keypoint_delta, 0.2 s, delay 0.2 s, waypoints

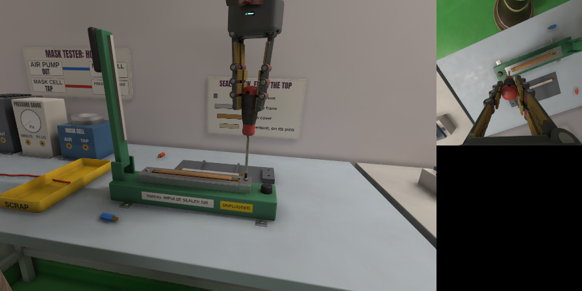R 65 46 483, 0 100 1, -86 -1 50, 31. Base. Camera 296, 1 29 96, 100 -3 0

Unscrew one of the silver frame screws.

R505502499473499534526500464 B500499500
